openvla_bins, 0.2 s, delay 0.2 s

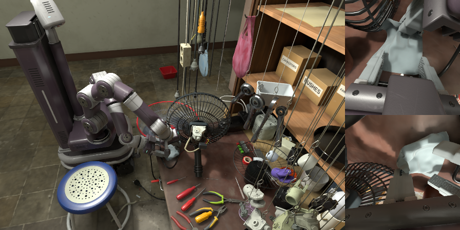R 25 153 1135, 39 45 80, -90 37 23, 2. L -32 184 1160, 91 30 28, 2 65 -76, 68. Camera 915, 0 -77 -64

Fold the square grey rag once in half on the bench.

128 128 128 128 128 128 14 128 128 128 128 128 128 185
